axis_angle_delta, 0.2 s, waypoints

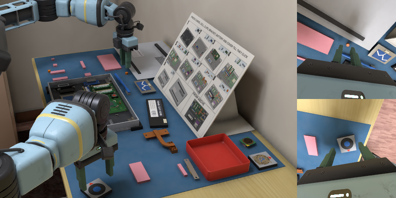R 374 -364 47, 0 -1 -100, -92 -39 0, 72. L 640 267 46, 0 1 -100, 27 -96 -1, 24. Base. Camera 229 -1154 734, 29 82 -50, 94 -33 1

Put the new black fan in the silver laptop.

right position: 0.0 0.0 -0.2; rotation: -0.22 -0.59 0.78 0.1
left position: 0.0 0.0 0.0
